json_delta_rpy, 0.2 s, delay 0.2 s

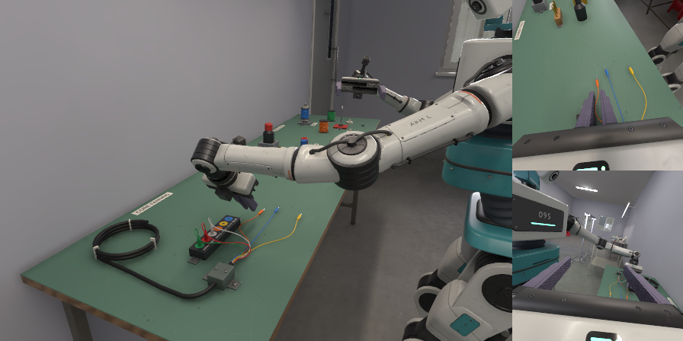R 412 -84 324, -34 94 -7, 94 34 7, 128. L 567 333 57, 6 -65 -76, -100 -7 -2, 13. Base. Camera 97 982 467, 53 -77 -36, -83 -56 -2

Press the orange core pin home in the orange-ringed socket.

{"left": {"position": {"x": 0.0, "y": -1.5, "z": -1.6}, "rotation": {"roll": -0.3, "pitch": -0.1, "yaw": 0.0}}}
